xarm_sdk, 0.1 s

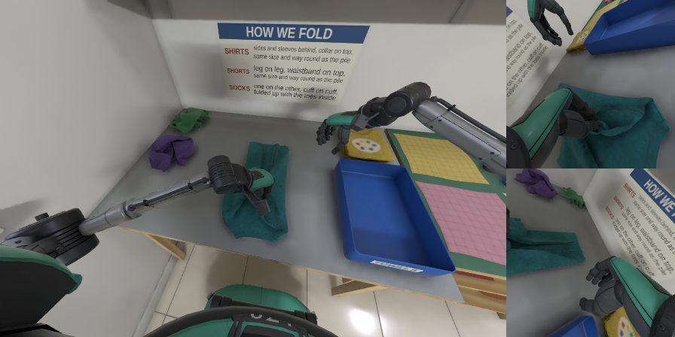R 563 -157 157, 1 0 -100, 76 65 1, 36, tips 15 22 125, 22 72 126, 4 72 126, -13 73 121, -28 75 109. L 406 34 56, 1 0 -100, -77 64 -1, 0, tips 14 -39 125, 21 -51 126, 4 -48 126, -13 -47 122, -27 -49 109. Base. Head 9 43. Camera 131 13 521, 64 11 -76, 15 -99 -2
right.set_servo_cartesian([563.1, -156.7, 157.5, 179.6, 0.7, 130.2])
right.set_gripper_position(317)
right.move_thumb(15.3, 21.5, 124.7)
right.move_index(21.5, 72.2, 125.6)
right.move_middle(4.0, 72.4, 125.6)
right.move_ring(-12.6, 72.7, 121.5)
right.move_little(-27.9, 75.1, 109.5)
left.set_servo_cartesian([406.3, 33.8, 55.9, -179.5, 0.1, -129.4])
left.set_gripper_position(0)
left.move_thumb(14.2, -38.7, 125.2)
left.move_index(21.2, -50.5, 125.7)
left.move_middle(3.6, -48.5, 125.9)
left.move_ring(-12.8, -47.5, 121.6)
left.move_little(-27.4, -48.9, 108.9)
base.move(0.0, 0.0, 0.0)
head.move(8.7, 43.0)

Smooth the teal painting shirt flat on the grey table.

right.set_servo_cartesian([563.1, -156.8, 157.4, 179.6, 0.7, 130.2])
right.set_gripper_position(313)
right.move_thumb(14.9, 21.9, 124.9)
right.move_index(21.6, 71.9, 125.5)
right.move_middle(4.1, 72.5, 126.1)
right.move_little(-27.8, 75.2, 109.4)
left.set_servo_cartesian([405.9, 33.4, 56.0, -179.5, 0.1, -129.5])
left.move_thumb(19.4, -74.2, 107.6)
left.move_index(18.8, -29.4, 115.6)
left.move_middle(4.9, -38.8, 120.6)
left.move_ring(-12.8, -48.1, 121.5)
left.move_little(-27.5, -48.8, 108.9)
base.move(-0.1, 0.0, 0.0)
head.move(8.5, 43.0)
